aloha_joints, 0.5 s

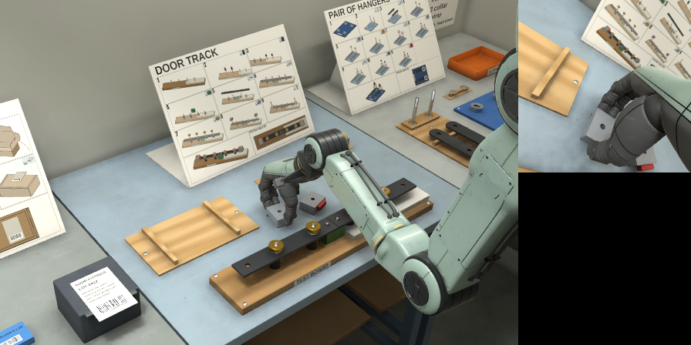R joints 0 9 97 0 -68 0, 640 23 877, 0 0 -100, 100 0 0, 49, tips 19 21 149, 31 89 150, 8 90 150, -13 48 79. Torso joints 736. Base. Camera -367 664 1812, 71 -41 -57, -48 -88 4
[-0.008, 0.150, 1.686, -0.006, -1.189, 0.004, 0.43, 0.019, 0.021, 0.149, 0.031, 0.089, 0.150, 0.008, 0.090, 0.150, -0.013, 0.048, 0.079, 0.736, 0.000, 0.000, 0.000]

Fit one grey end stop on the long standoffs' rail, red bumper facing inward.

[-0.038, 0.137, 1.807, -0.013, -1.297, 0.015, 0.28, 0.020, 0.041, 0.145, 0.029, 0.078, 0.148, 0.008, 0.081, 0.147, -0.013, 0.048, 0.073, 0.736, 0.000, 0.000, 0.000]
